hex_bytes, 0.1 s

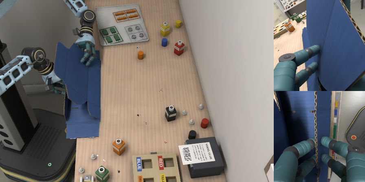R -294 1027 873, 40 91 3, -91 40 -5, 0, tips 19 -3 131, 19 9 127, -19 10 129, -19 -3 131. L -235 1003 1010, -4 36 -93, -90 40 19, 0, tips 18 7 131, 19 -5 129, -19 -8 130, -19 5 130. Base. Camera 1903, 0 77 64, 100 0 0

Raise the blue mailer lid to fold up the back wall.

800800800800800800FEE80080080080080080080080080080080080081F78E7DE841819752FFF800800800800800800800800800800800800800800800
